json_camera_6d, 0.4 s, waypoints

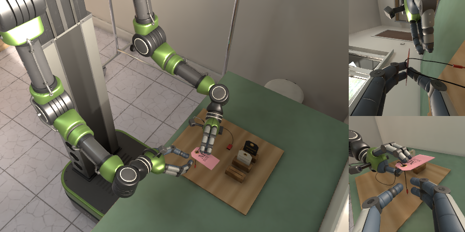R 40 149 1115, 90 3 43, 25 76 -60, 14, tips 0 -16 145, 12 15 146, -12 15 146. L 104 119 1103, -25 64 -72, -9 73 68, 0, tips 0 7 144, 12 -6 146, -12 -6 146. Base. Camera 1865, 1 -63 -78
{"right": {"position": [0.040, 0.149, 1.115], "rotation": [0.344, -0.650, -0.677, 0.254, 0.759, -0.600], "gripper": 0.014, "thumb": [0.000, -0.016, 0.145], "index": [0.012, 0.015, 0.146], "middle": [-0.012, 0.015, 0.146]}, "left": {"position": [0.104, 0.119, 1.103], "rotation": [-0.964, -0.234, 0.125, -0.088, 0.728, 0.679], "gripper": 0.000, "thumb": [0.000, 0.007, 0.144], "index": [0.012, -0.006, 0.146], "middle": [-0.012, -0.006, 0.146]}, "base": [0.000, 0.000, 0.000]}

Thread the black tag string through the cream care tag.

{"right": {"position": [0.050, 0.146, 1.117], "rotation": [0.366, -0.631, -0.683, 0.241, 0.774, -0.586], "gripper": 0.014, "thumb": [0.000, -0.016, 0.146], "index": [0.012, 0.015, 0.146], "middle": [-0.012, 0.015, 0.147]}, "left": {"position": [0.104, 0.119, 1.103], "rotation": [-0.964, -0.234, 0.125, -0.088, 0.728, 0.680], "gripper": 0.000, "thumb": [0.000, -0.002, 0.140], "index": [0.012, 0.002, 0.142], "middle": [-0.012, 0.004, 0.141]}, "base": [0.000, 0.000, 0.000]}
